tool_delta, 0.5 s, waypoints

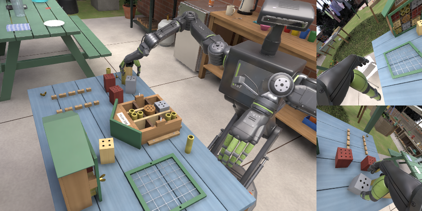R -104 647 1152, 0 100 -1, -100 0 5, 67, tips 15 6 124, 24 89 126, 6 88 125, -10 40 67, -22 39 60. L 268 504 479, 0 100 0, 72 0 69, 96, tips 15 12 123, 21 -106 124, 4 -106 125, -13 -107 122, -28 -104 102. Base. Camera 771, 5 60 80, 100 -8 0

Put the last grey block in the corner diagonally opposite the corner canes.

R500500504500500500503t500498500i500501500m500501500r500500500l500500500 L500500500500500500500 B500500500
